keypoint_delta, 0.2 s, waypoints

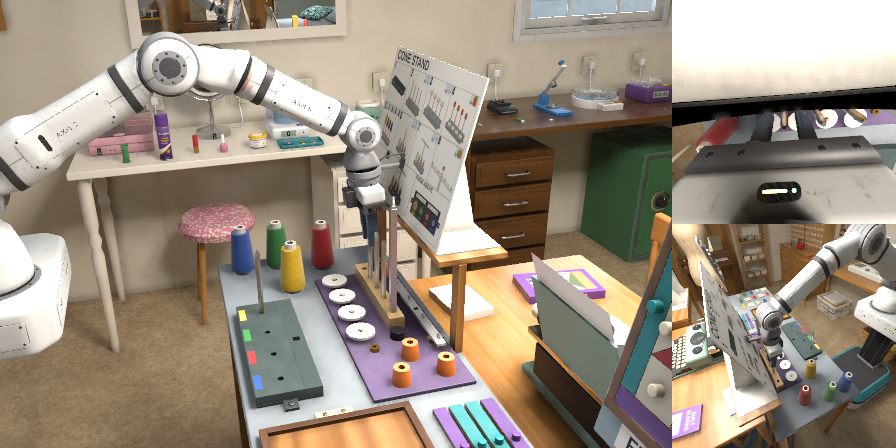R 54 540 1211, 8 100 2, 25 0 -97, 30. Camera 671, -1 39 92, 100 3 0

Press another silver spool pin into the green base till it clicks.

R500500500507500471492500529
